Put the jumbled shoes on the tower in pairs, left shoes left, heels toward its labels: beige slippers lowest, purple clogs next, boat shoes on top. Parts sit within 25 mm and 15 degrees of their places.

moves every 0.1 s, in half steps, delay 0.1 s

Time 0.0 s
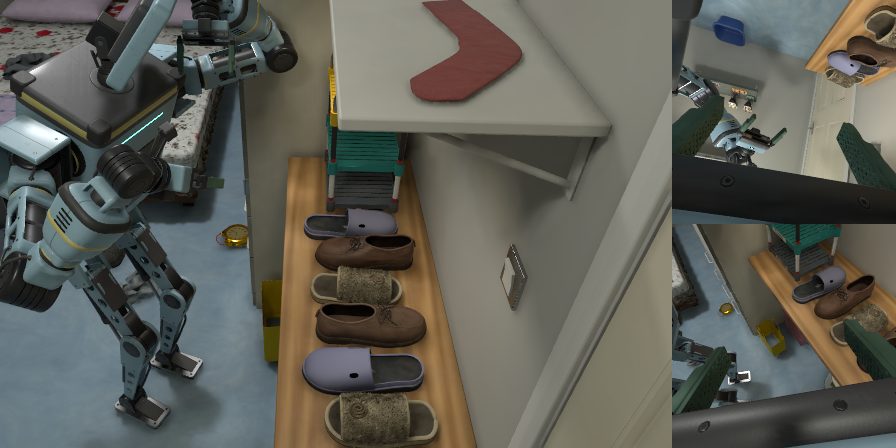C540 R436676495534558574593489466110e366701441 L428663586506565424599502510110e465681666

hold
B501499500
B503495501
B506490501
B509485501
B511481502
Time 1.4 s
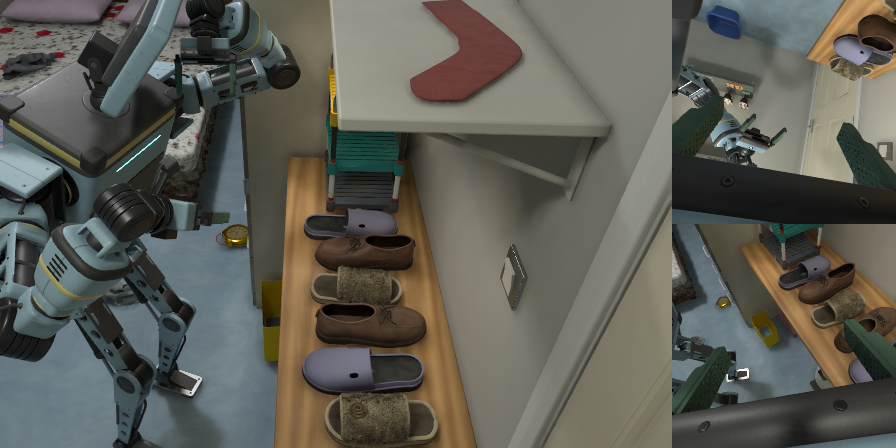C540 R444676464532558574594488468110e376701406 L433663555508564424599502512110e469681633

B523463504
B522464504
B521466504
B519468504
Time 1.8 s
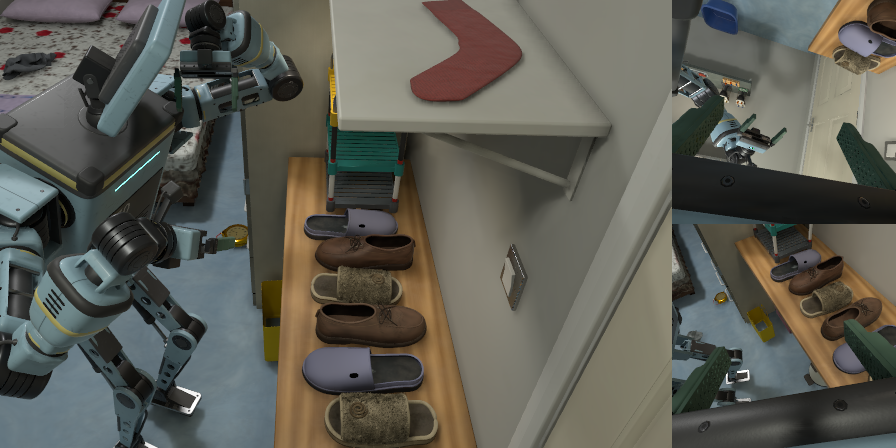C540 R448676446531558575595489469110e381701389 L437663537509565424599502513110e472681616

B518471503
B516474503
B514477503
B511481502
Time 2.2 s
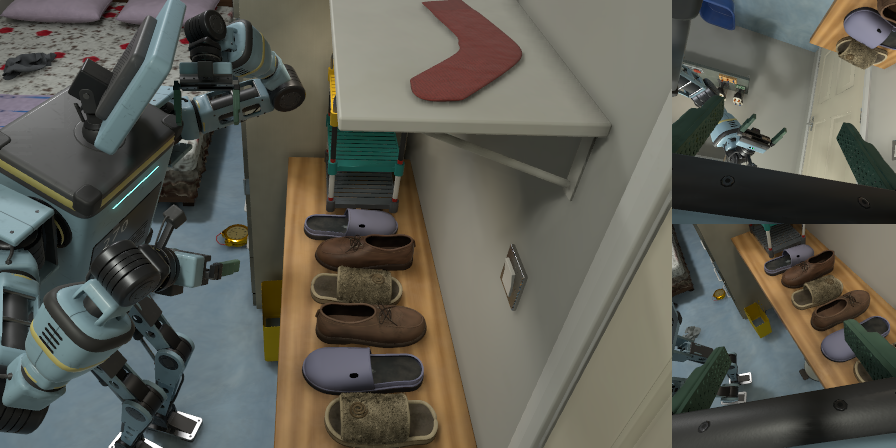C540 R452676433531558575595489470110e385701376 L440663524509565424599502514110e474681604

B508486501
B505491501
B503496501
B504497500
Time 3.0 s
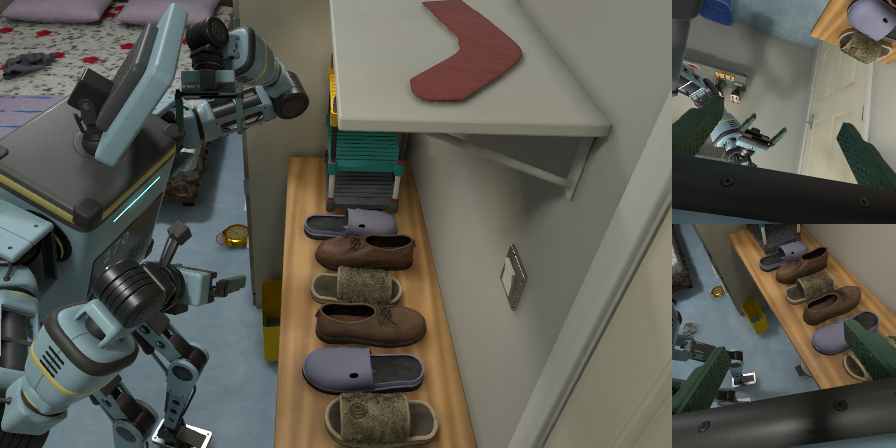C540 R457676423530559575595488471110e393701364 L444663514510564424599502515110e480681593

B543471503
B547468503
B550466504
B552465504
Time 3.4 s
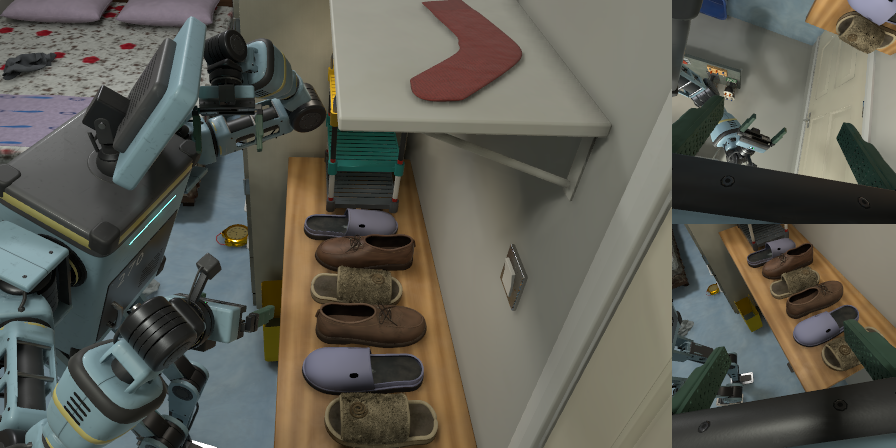C540 R472676405530558576595488472110e408701345 L459663495511564424599502516110e493681575

B553465504
B551466503
B547468503
B542471503
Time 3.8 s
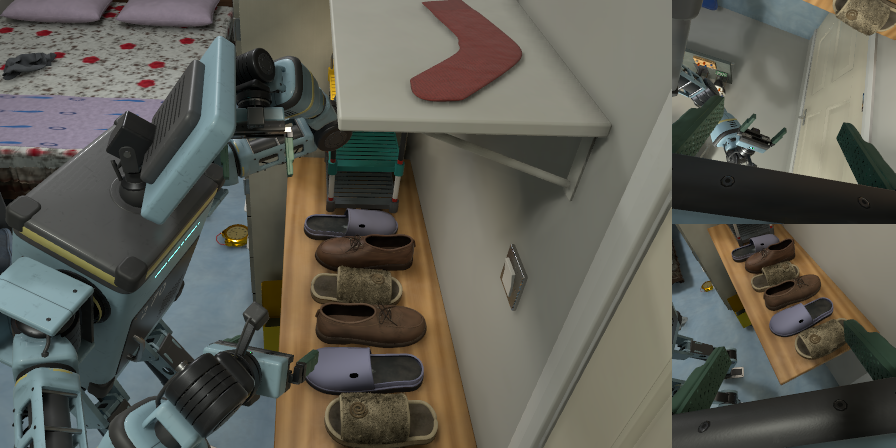C540 R490676384529558576596489473110e426701324 L476663474511565424599502517110e509681555

B537475503
B529481502
B521486501
B512492501
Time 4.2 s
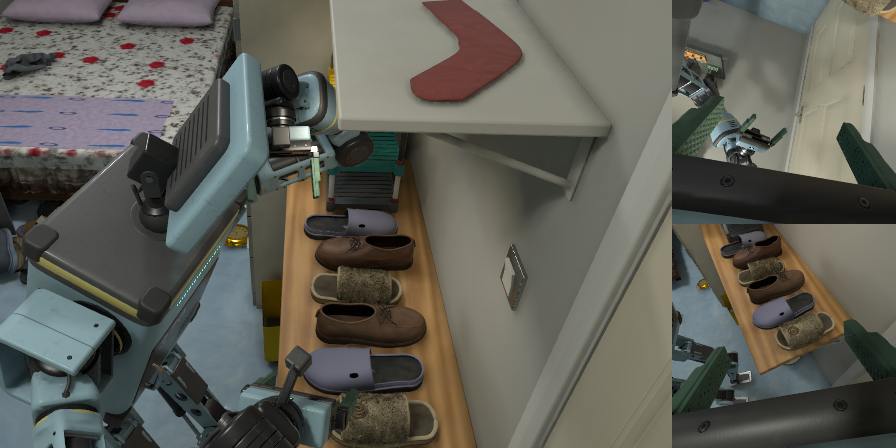C540 R502676371528558576596489474110e437701312 L487663460512565425598502517110e518681543

hold
hold
hold
hold
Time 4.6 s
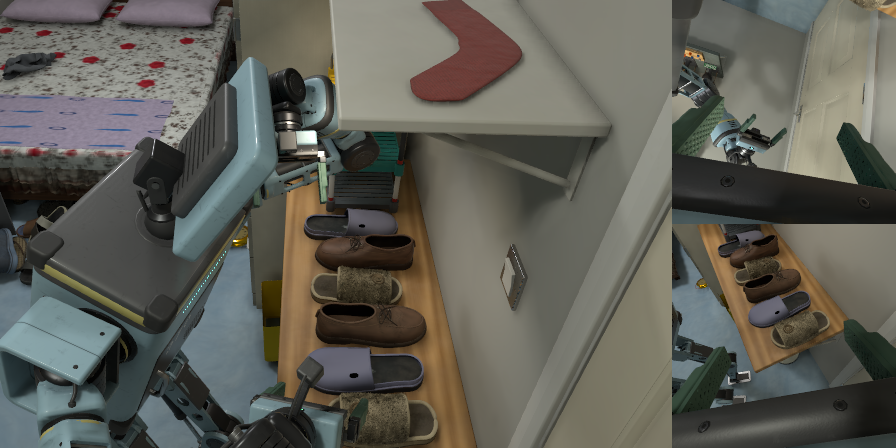C540 R503676370528558576596488474110e438701311 L487663460512564424598502518110e519681542

hold
hold
hold
hold
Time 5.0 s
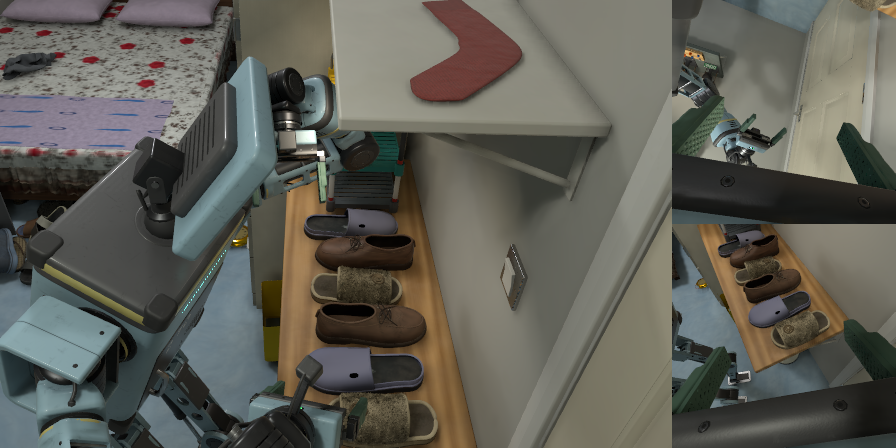C540 R503676370528558576596489474110e438701311 L488663460512565425598502518110e519681542

L507510507507502507500
L516522517516504515500
L524540530528510529500
L528552543536518542500
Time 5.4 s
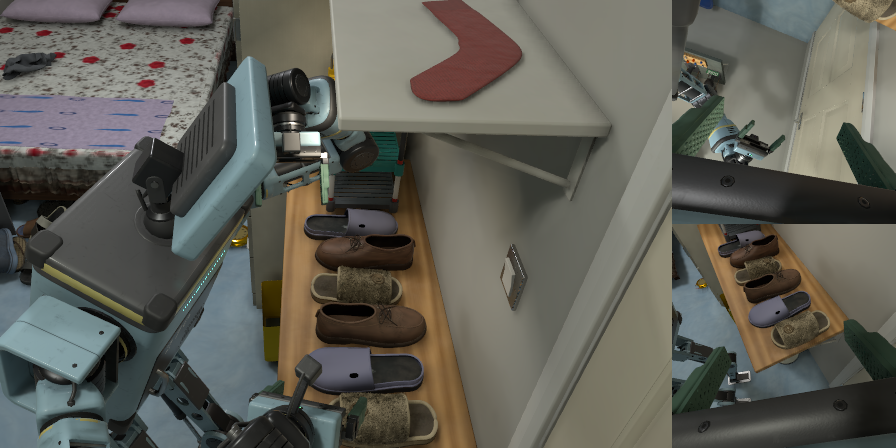C540 R503676370528558576596489474110e438701311 L490666462505571430598508516110e519685543

L526560553538530556500e490550529
L522558558534538568500e487560530
L519546549519542576500
L517534533502542581500
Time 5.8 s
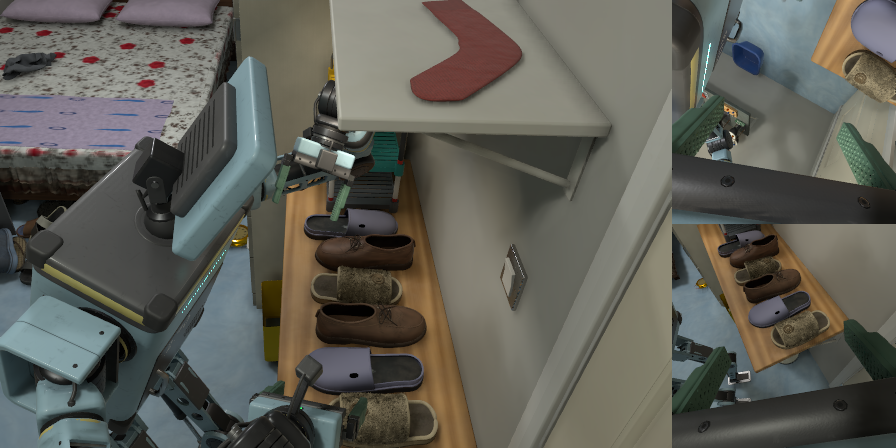C540 R503676370528558576596488474110e438700311 L495679473456577454587549500110e517699547

L519520509484532580500
L524508487472518579500
L530496464467502574500
L539492443465488570500
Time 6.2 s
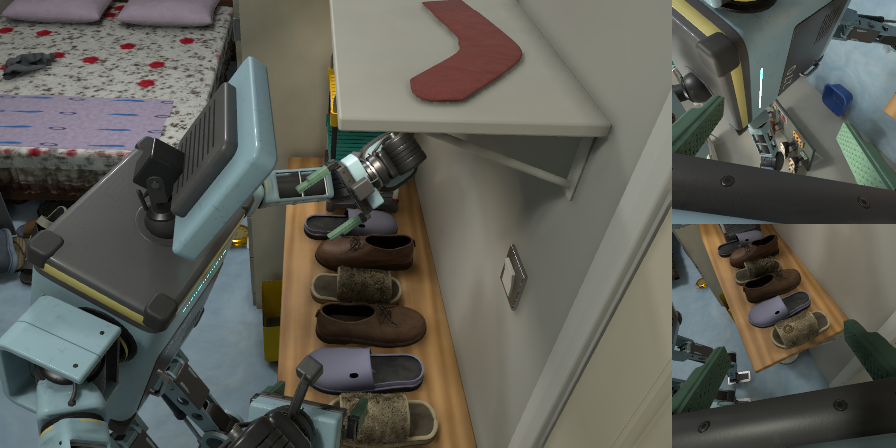C540 R503676370528558576596489474110e438700311 L500683474414530459542587474110e514719545

L550492425466472566500
L564492413470460562500
L577496404475450559500
L588504398482442554500
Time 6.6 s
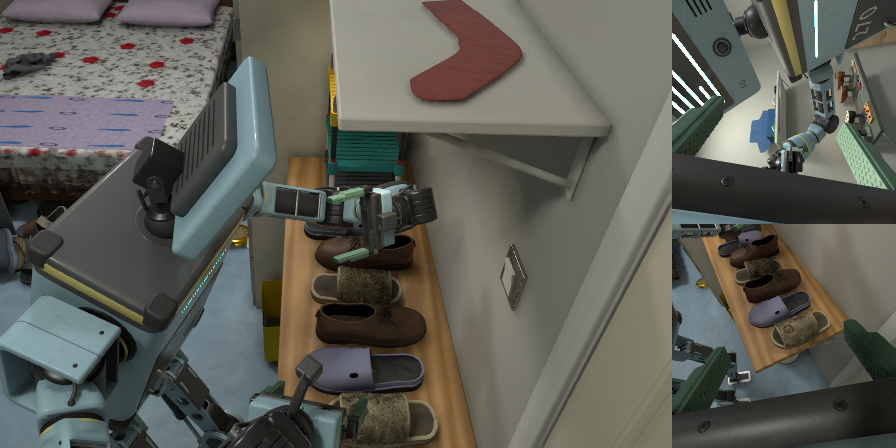C540 R503676370528558576596489474110e438700311 L512681457424477439507590457110e509736540

L599514396488436551500
L604524398495430548500
L607538409504428543500
L607546421510430540500
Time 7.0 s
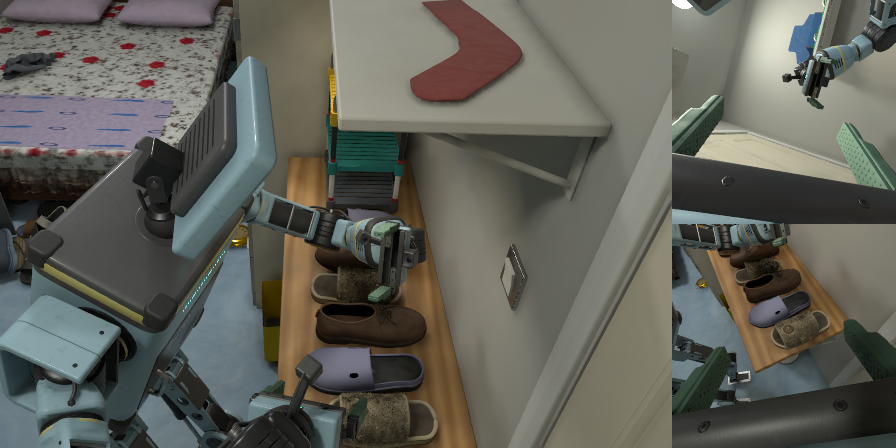C540 R503676370528558576596489474110e438700311 L533686435474452416496587451110e503746535

L601554436515432535500
L591558449518436531500
L580562464522438530500
L572568477526442528500e547422525
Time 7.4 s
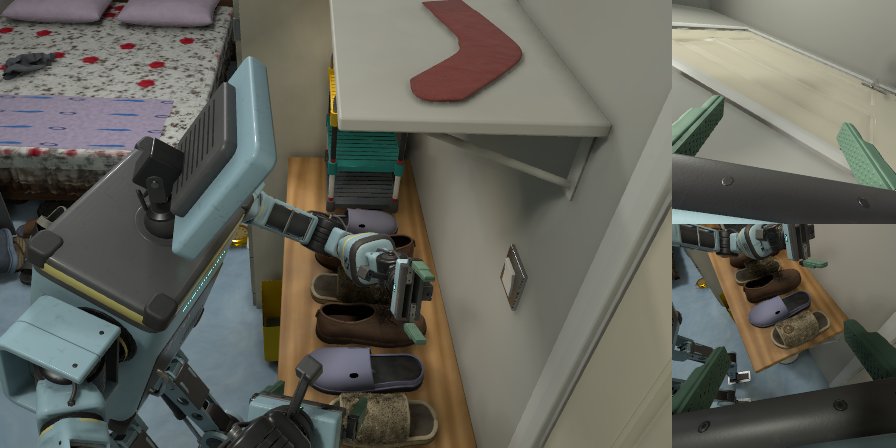C540 R503676370528558576596489474110e438700311 L554699422527462412495591460110e506742537

L567578488532442527500e545428509
L557594496544444529500e542434490
L544602505552446530500e540440476
L528606512558452531500
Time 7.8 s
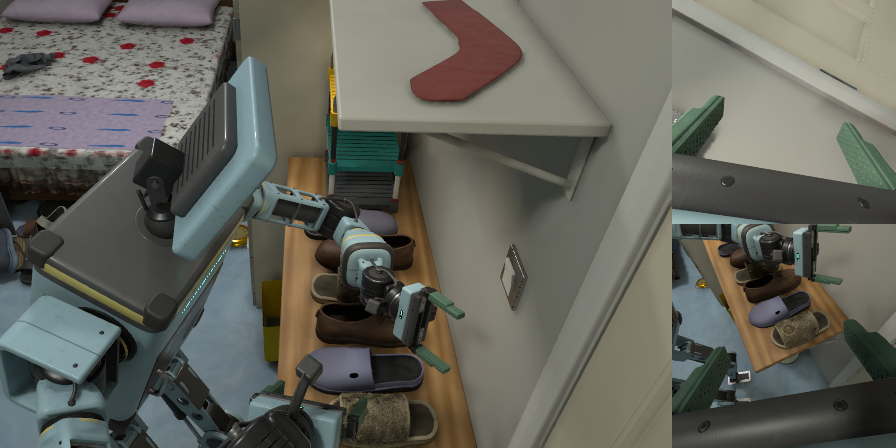C540 R503676370528558576596488474110e438700311 L567717421567494426489598482110e514728536

L511606518564460532500
L495600521570472533500
L481598521574482533500
L470590522578494534500
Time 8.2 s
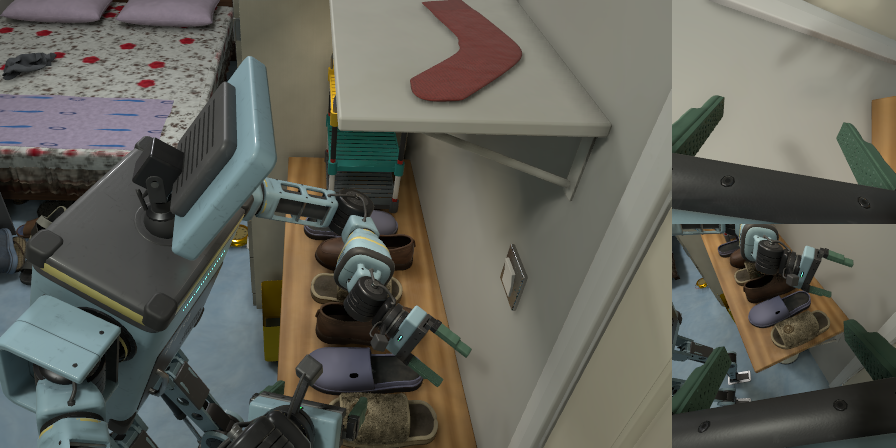C540 R503676370528558576596489474110e438700311 L568739424579541454467591524110e521720526

L463582521579504536500
L459570518579518538500
L457560516577530542500
L460548512570540547500
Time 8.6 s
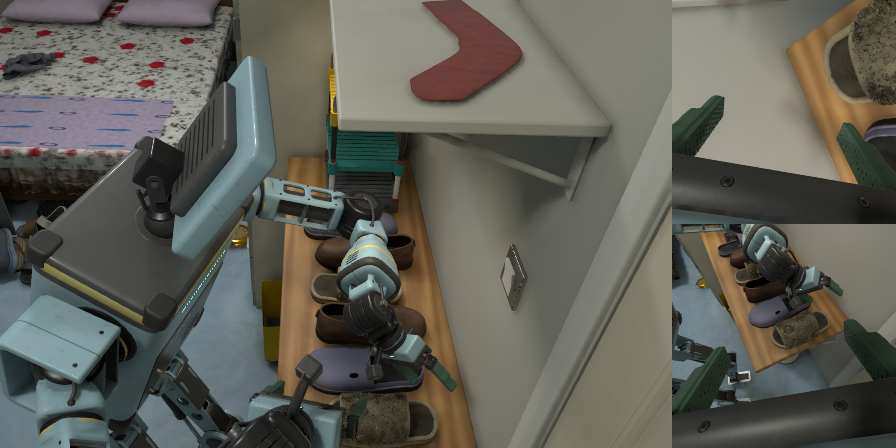C540 R503676370528558576596489474110e438700311 L560756429561578486451551571110e525712513

L465538507561546552500e509462443
L472526500544548555500e506468448
L481512495528546555500
L489502490511540550500
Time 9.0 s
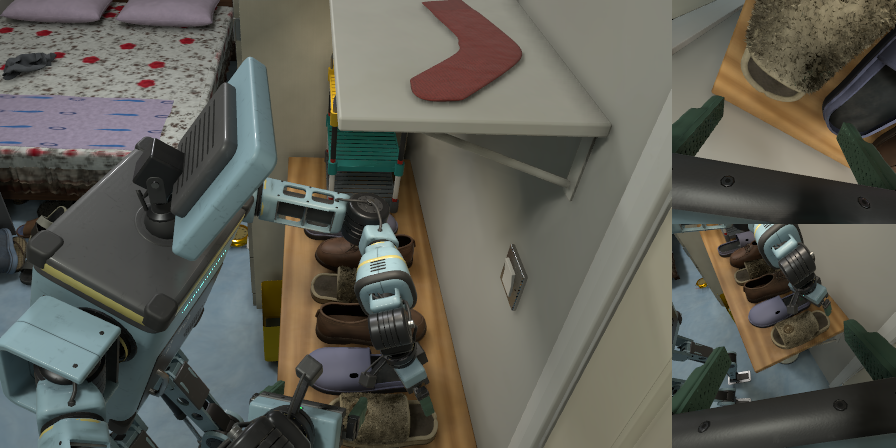C540 R503676370528558576596489474110e438701311 L554763430526596507470501595110e526706502

L494494485500532542500
L500490484493522533500
L504488484488516525500
L506490489489510517500
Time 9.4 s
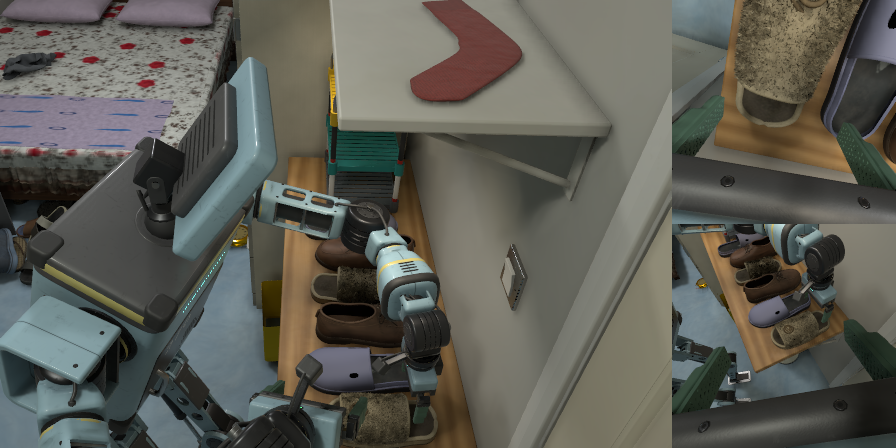C540 R503676370528558576596489474110e438701311 L553761427498600504492496600110e526707497

L503492492493504509500
L503496494497502504500
hold
L500500500
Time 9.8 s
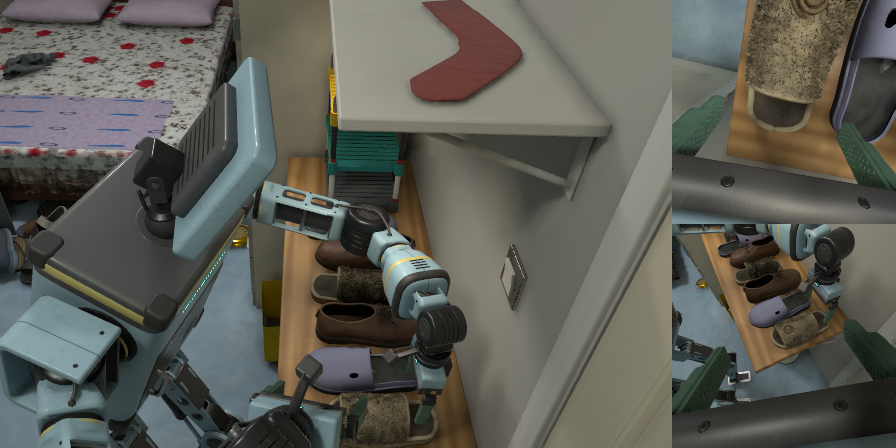C540 R503676370528558576596489474110e438701311 L554760425491600500496500600110e525707496

hold
L500502502
L500510500
L502524500
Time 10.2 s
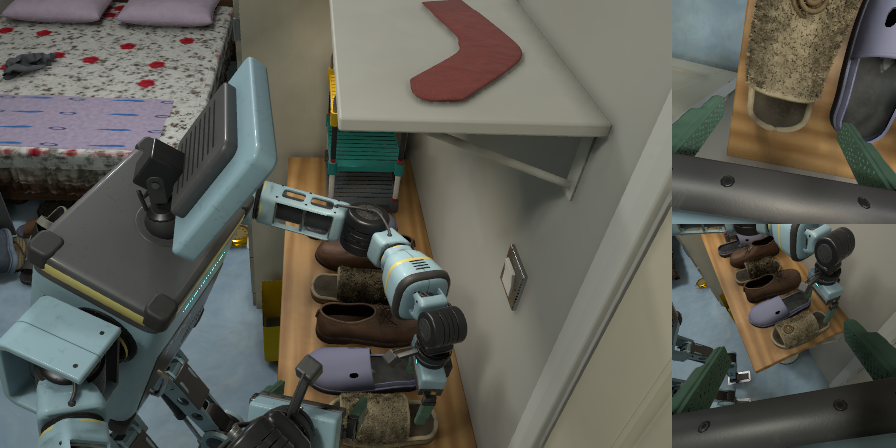C540 R503676370528558576596489474110e438701311 L554760426491600500496500600110e525707496

L502544498
L500562498
L498568500
L500566500
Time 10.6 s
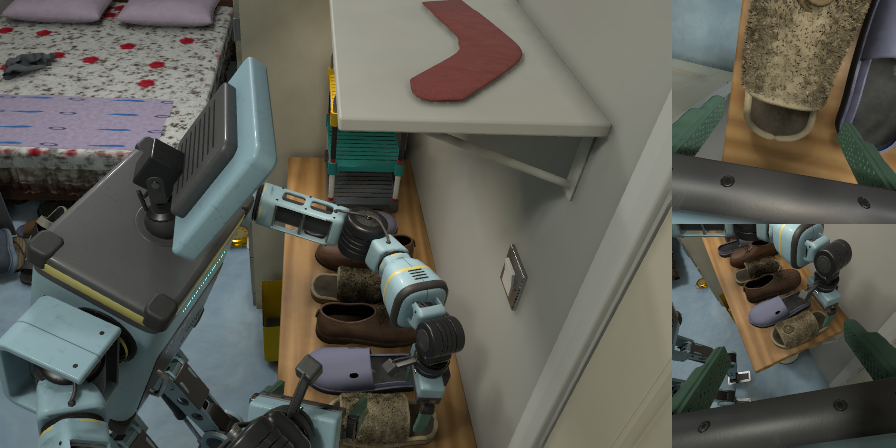C540 R503676370528558576596489474110e438701311 L554771425491600500496500600110e524713495

L498560498e493522493
L498552500
L498536500
L500524500
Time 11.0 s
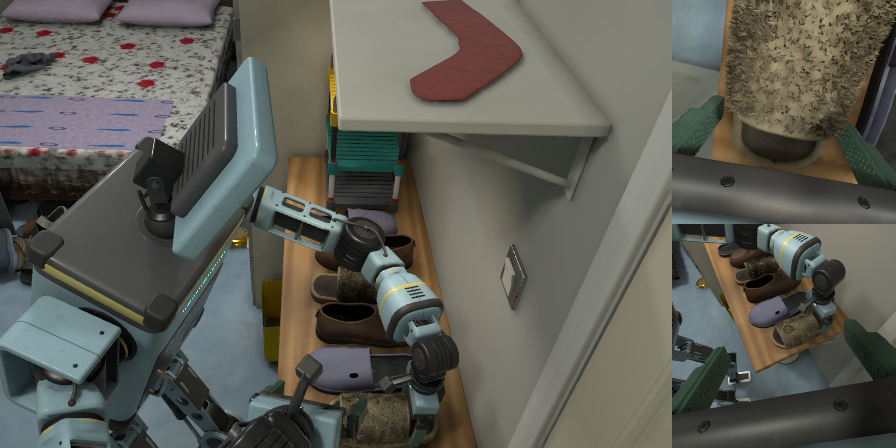C540 R503676370528558576596488474110e438701311 L554783425491600500496500600110e523718494

L500510500
hold
hold
L500500500500500500460
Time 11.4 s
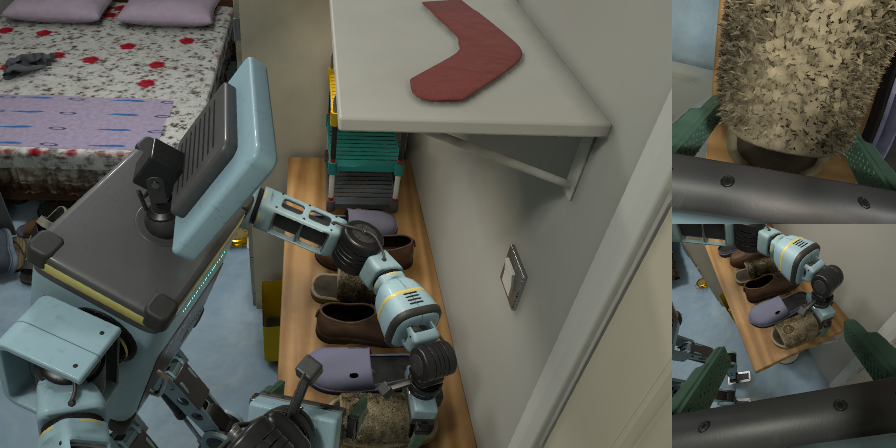C540 R503676370528558576596489474110e438701311 L553785425491600500496500600110e522718493

L500500500500500500460
L500500500500500500460
L500500500500500500490
L500500500500500500490
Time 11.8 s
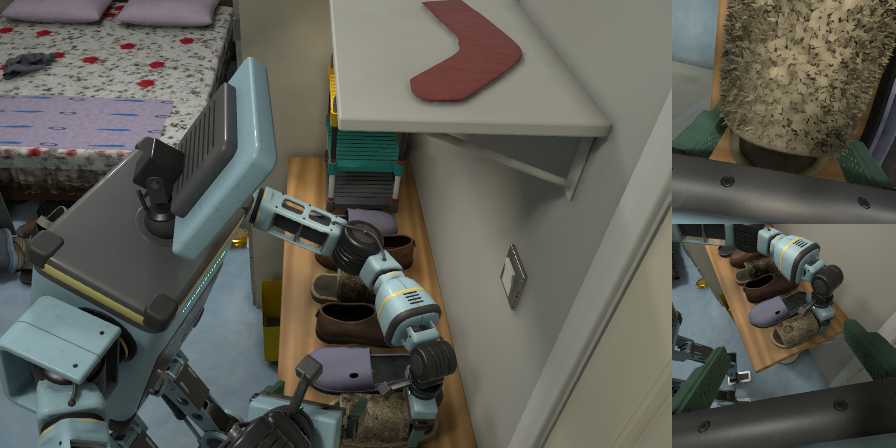C540 R503676370528558576596489474110e438701311 L553785425492600500496500600088e522718493

L500500500500500500490
L500500500500500500490
L500500500500500500490
L500500500500500500490
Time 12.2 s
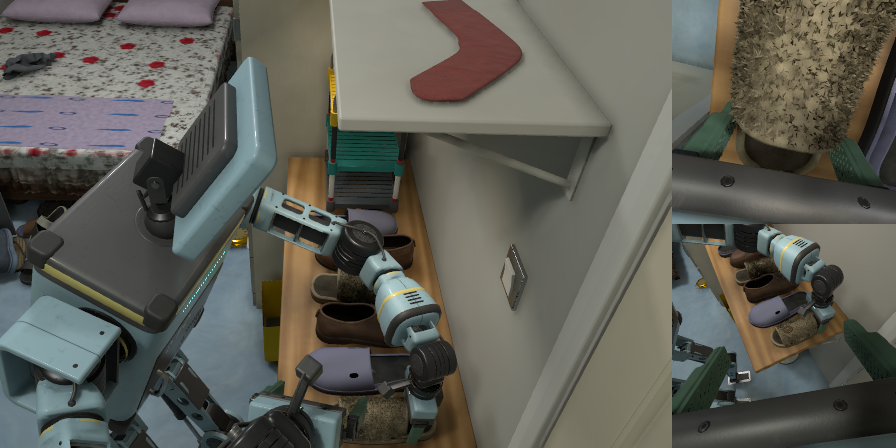C540 R503676370528558576596489474110e438701311 L553785425491600500496500600077e522718493

L500500500500500500490
L500500500500500500490
L500500500500500500490
L500500500500500500490
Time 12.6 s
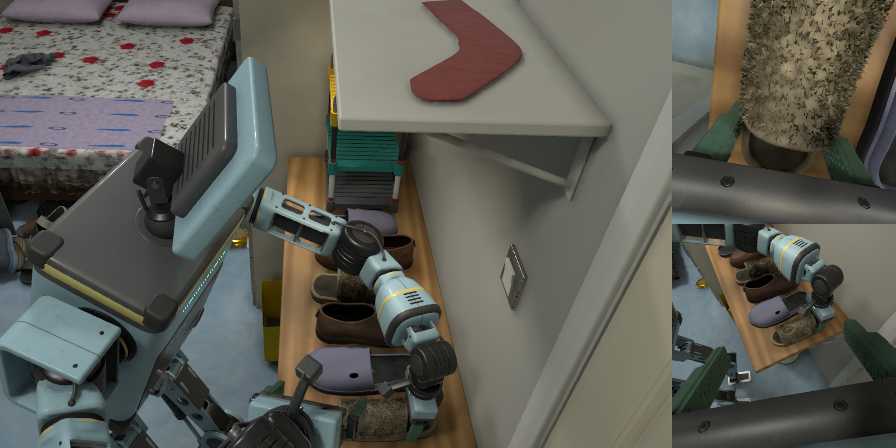C540 R503676370528558576596489474110e438701311 L553785425491600500496500600066e522718493

L500500500498500500490
L500500500498500500490
L500500500500500500490
L500500500500500500490
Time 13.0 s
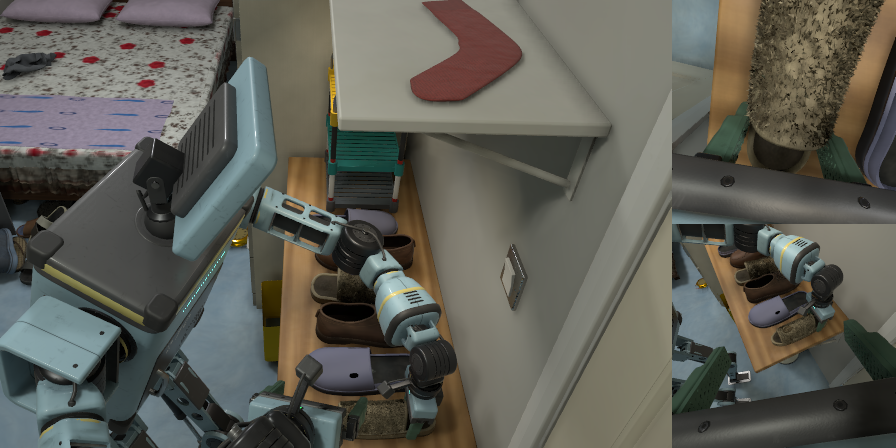C540 R503676370528558576596489474110e438701311 L553785425491600499496500600057e522718494

L500500498500500500490
L500500500500500500490
L500500500500500500490
L500500500500500500490
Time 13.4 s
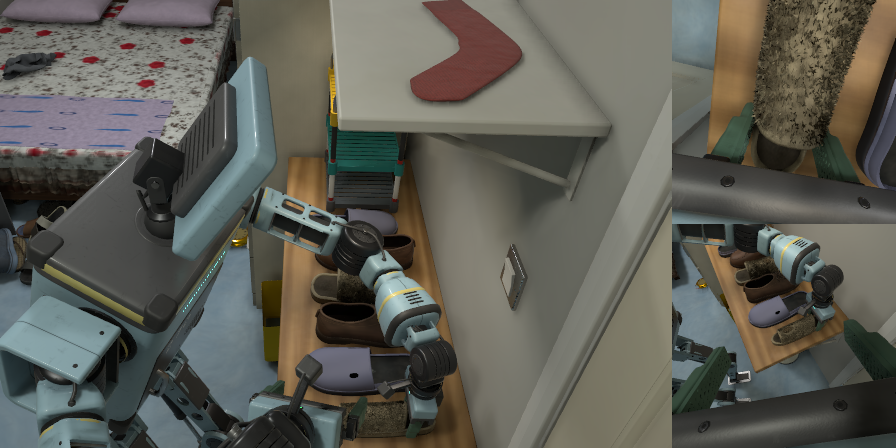C540 R503676370528558576596489474110e438701311 L553785425491600500496500600050e522718494

L500500500500500500490
L500500500500500500490
L500496500500500500490
L498484500500500500490
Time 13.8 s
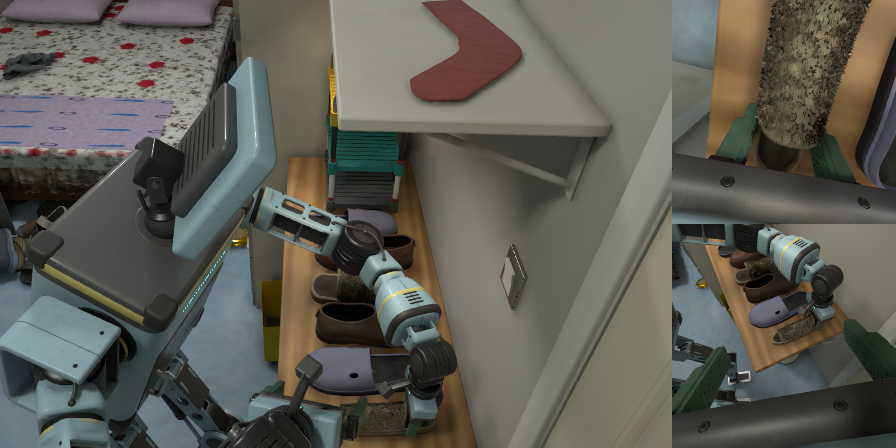C540 R503676370528558576596489474110e438701311 L553785425491600500496500600046e522718493

L496464499
L494436501500500502500
L491414503499500504500
L488410514499492504500
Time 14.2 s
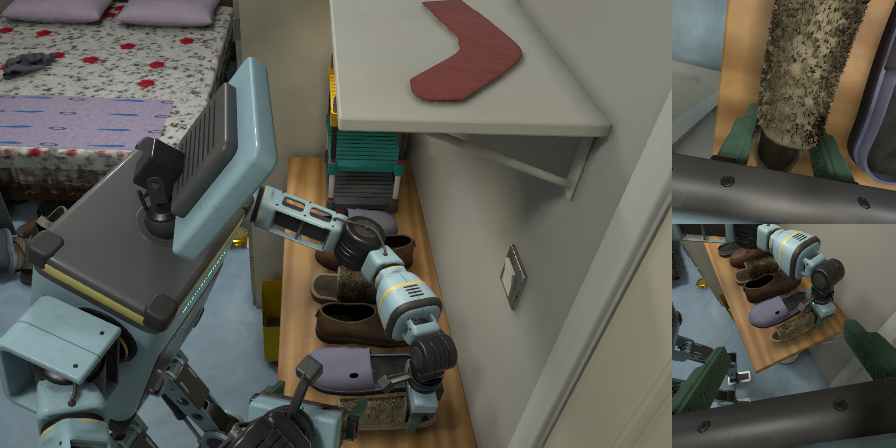C540 R503676370528558576596489474110e438701311 L553775425491600500496500600045e524713496

L485420532499482504500e512464544
L483440558499466504500e509474572
L482460582501450504500
L480480604501436504500
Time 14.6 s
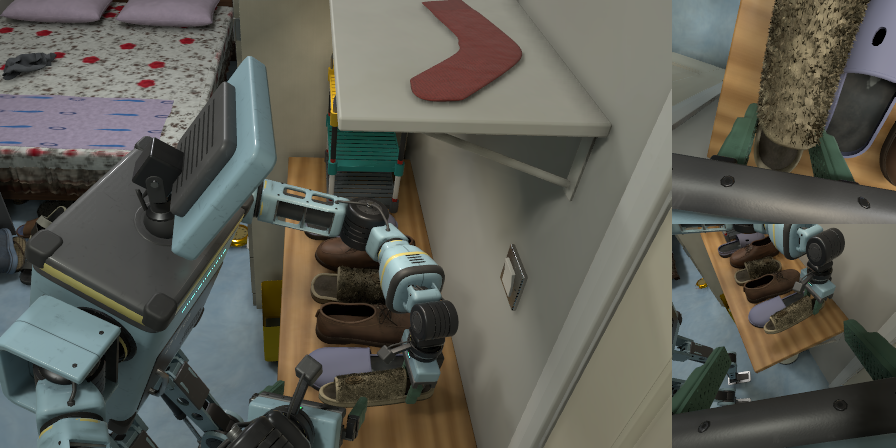C540 R503676369528558576596488474110e438700311 L549760434490599497477501597045e526708511

L480488616500428502500
L481494623500426502500
L481496623500424502500
L482496621500424502500e451490624
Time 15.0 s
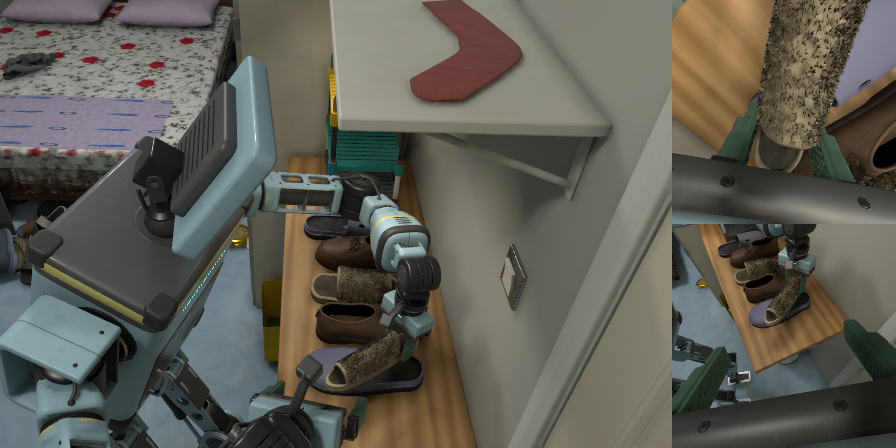C540 R503676370528558576596489474110e438700311 L545757459492599491431501572045e520709539

L484496621500424502500e441484621
L486498621499424504500e430484613
L488498622499424504500e422482603
L490498622500424502500e414476598
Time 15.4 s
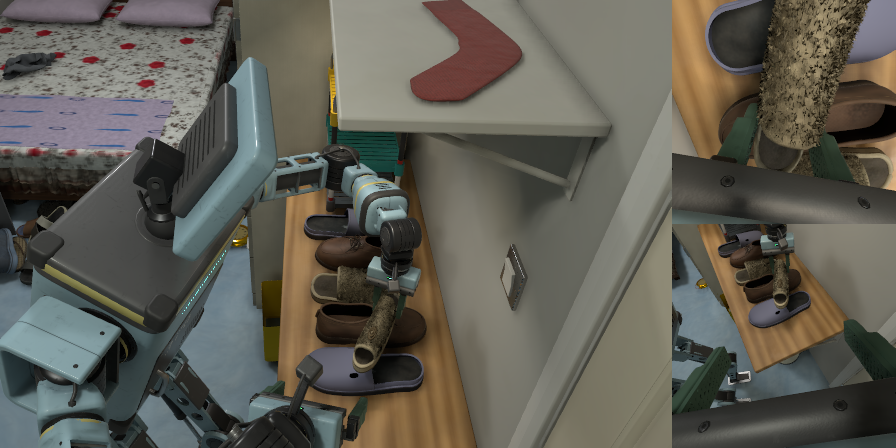C540 R503676370528558576596488474110e438700311 L542756485497599487403500523045e505705564

L492500622500426500500e410472590
L494500622500426500500
L494500620498426502500
L495502616498428502500
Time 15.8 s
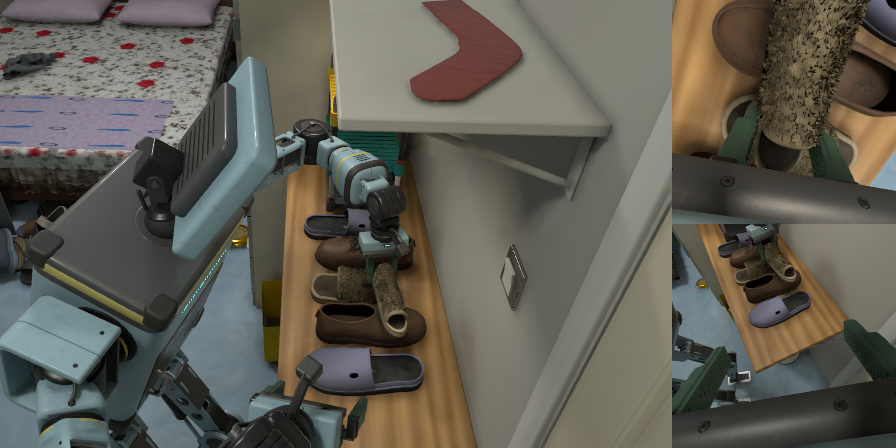C540 R503676370528558576596489474110e438701311 L540756512505599488406500467045e485699580

L496500605500434500500
L497500576500452500500
L497500548500472500500
L499500522500486500500
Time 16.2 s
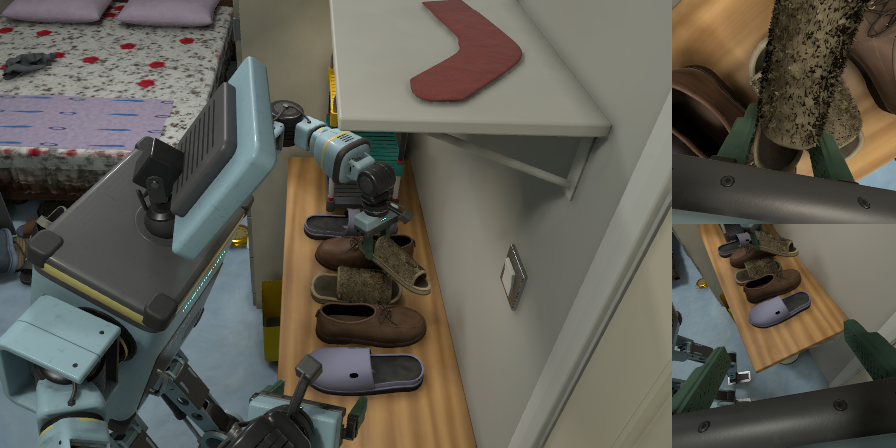C540 R503676370528558576596488474110e438701311 L539757532509599490428499431045e473694586

L501500506
hold
hold
B499501501
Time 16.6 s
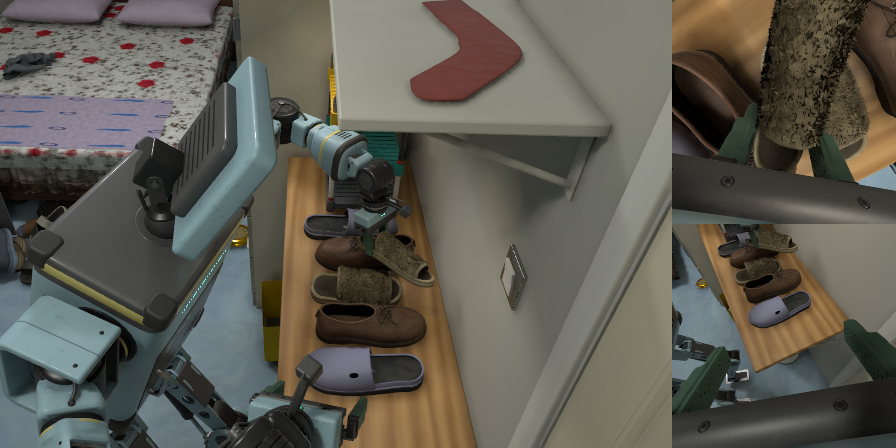C540 R503676370528558576596489474110e438701311 L539757534510599490431500428045e472694586

B497503508
B494507521
L500498502498500498500 B490512535
B486517548
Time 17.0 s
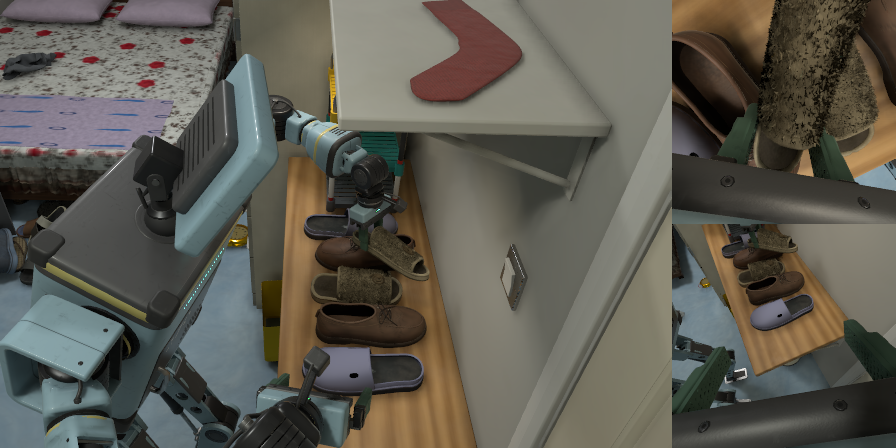C540 R507676378523558578597489479110e445701316 L533757544510599491435500424045e463693593

B482521558
B480523566
B478525572
B477525574
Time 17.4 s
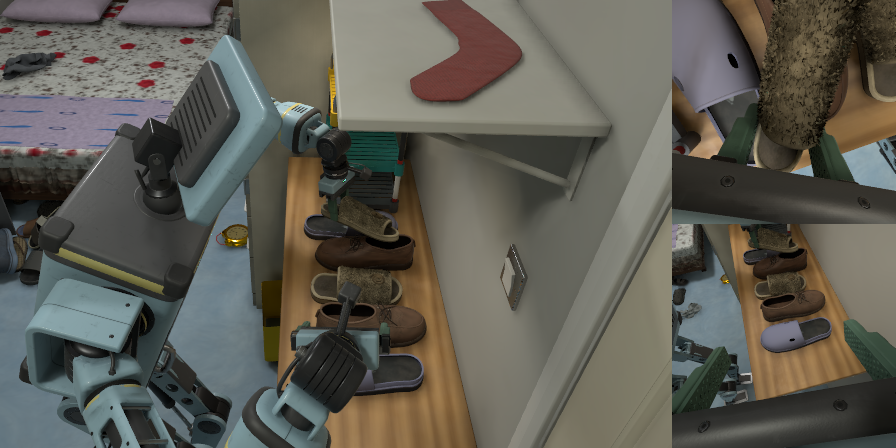C540 R513676409508558581599489498110e465701336 L507757577512599493451500413045e429693612

B477525574
B478524570
B480522564
B483519556
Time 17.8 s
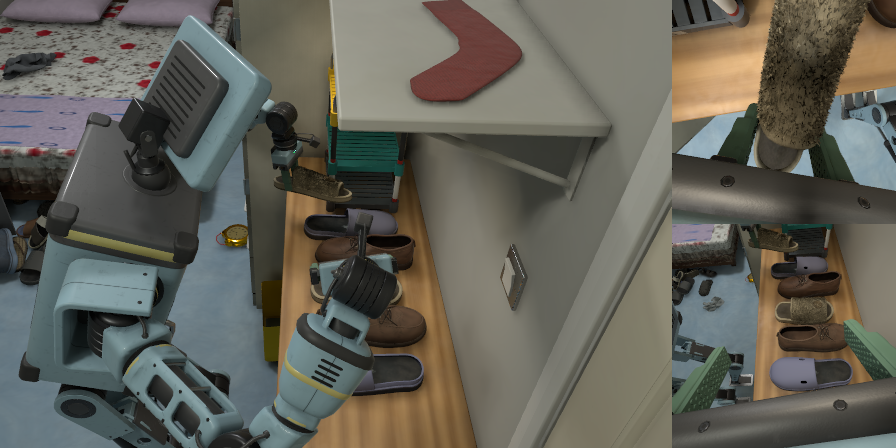C540 R513676444491559581597489519110e481701362 L472757607514599495470500405045e388693624

B487515546
B491511533
B495507519
hold
